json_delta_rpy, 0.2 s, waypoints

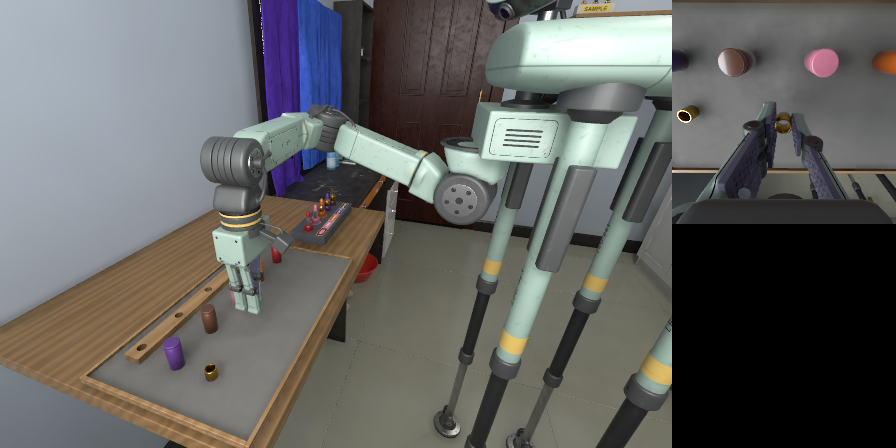R 581 297 59, 0 0 -100, -4 -100 0, 16. Base. Camera 312 681 419, 25 -87 -43, -96 -29 1

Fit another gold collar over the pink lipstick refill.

{"arm": {"position": {"x": 2.7, "y": -52.3, "z": 12.2}, "rotation": {"roll": -0.3, "pitch": 0.3, "yaw": 0.0}, "grip": 0.09}, "base": {"forward": -0.2, "left": -0.4, "turn_left": 0.0}}
